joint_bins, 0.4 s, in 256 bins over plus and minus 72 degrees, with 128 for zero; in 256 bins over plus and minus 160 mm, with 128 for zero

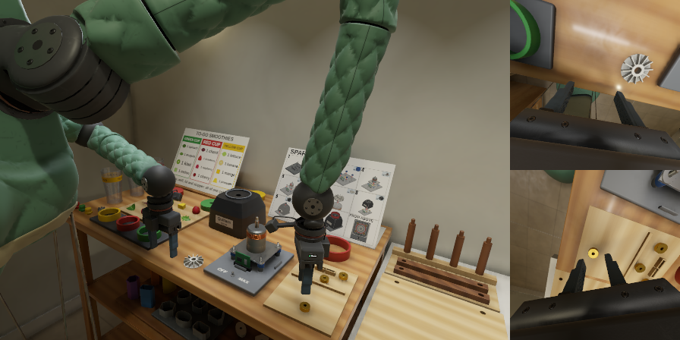R joints -32 130 -46 133 21 -11 -9, 285 -622 82, 0 0 -100, 97 26 0, 36. L joints 69 4 -108 120 -118 84 104, 356 -203 48, 0 -1 -100, -29 -96 1, 74. Torso joints 860. Base. Camera -314 -654 524, 93 25 -28, 27 -96 3

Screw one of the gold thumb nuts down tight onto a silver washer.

124 124 131 125 125 126 125 83 128 128 128 128 128 128 128 172 128 128 128 128
